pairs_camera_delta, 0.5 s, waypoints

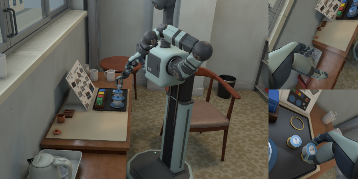R -127 -29 2364, -4 91 42, -70 -32 64, 32, tips 13 17 105, 20 61 106, 6 61 106, -8 35 50. L 15 -96 1448, 12 92 36, 93 3 -38, 70, tips 13 2 105, 17 -81 105, 3 -81 105, -11 -81 102. Base. Camera 1678, 4 -91 -42

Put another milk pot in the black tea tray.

R: position x=+14 y=+16 z=+32 rotation rx=+0.1 ry=-0.1 rz=+0.0 grip=-14 thumb thumb_x=-1 thumb_y=+6 thumb_z=-1 index index_x=+0 index_y=-3 index_z=+0 middle middle_x=+0 middle_y=-4 middle_z=-1 ring ring_x=+0 ring_y=+0 ring_z=+1 | L: position x=+0 y=+0 z=-1 rotation rx=+0.1 ry=+0.1 rz=+0.0 grip=+1 thumb thumb_x=+0 thumb_y=+1 thumb_z=+0 index index_x=+0 index_y=+0 index_z=+0 middle middle_x=+0 middle_y=+0 middle_z=+0 ring ring_x=+0 ring_y=+0 ring_z=+0 | base forward=+0 left=+0 turn_left=+0.0
